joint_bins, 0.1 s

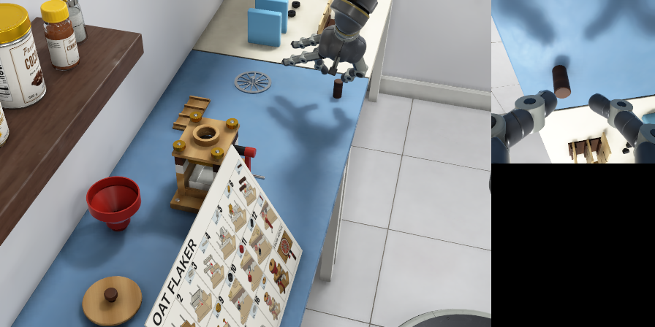R joints 14 46 -17 107 -17 11 -13, 572 -341 97, 18 -36 -92, 98 2 18, 33, tips 0 -30 176, 30 125 157, 0 27 178, -30 123 158. Torso joints 907. Base. Camera 236 1089 1098, 28 -68 -67, -93 -38 -1

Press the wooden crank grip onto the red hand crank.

127 133 127 119 122 144 120 57 128 128 128 128 128 128 128 128 128 128 128 128 128 128 128 128
